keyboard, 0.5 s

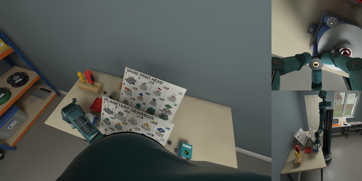R -375 768 283, 0 100 0, 88 1 -47, 20, tips 0 -19 152, 15 9 152, -17 10 152. Base. Camera 861, 0 82 57, 100 0 0

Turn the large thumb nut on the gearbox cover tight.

> q38 z8 thumb 0 -8 2 index 7 4 3 middle -9 5 3
